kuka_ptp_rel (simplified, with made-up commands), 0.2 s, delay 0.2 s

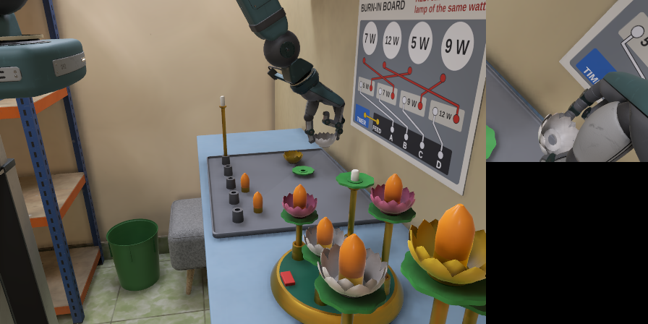R joints -5 57 94 -8 0, 679 73 927, 0 0 -100, 100 9 0, 31, tips 15 15 124, 15 77 125, 6 45 63. Torso joints 790. Base. Camera 371 -736 1193, 12 92 -36, 99 -15 -3

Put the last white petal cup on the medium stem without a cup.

PTP_REL {A1 4.23, A2 -2.94, A3 3.09, A4 -0.41, A5 0.11}
GRIP(15.6)
